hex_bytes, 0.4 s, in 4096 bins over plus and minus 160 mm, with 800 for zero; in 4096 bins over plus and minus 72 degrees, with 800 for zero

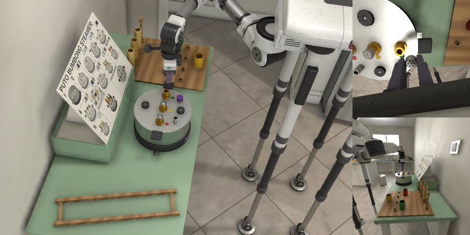R 33 1269 1240, 0 100 0, -3 0 100, 21. Base. Camera 1481, 4 77 63, 100 -5 0

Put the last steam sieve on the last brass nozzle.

84F6DF80C800800800FDD800800800
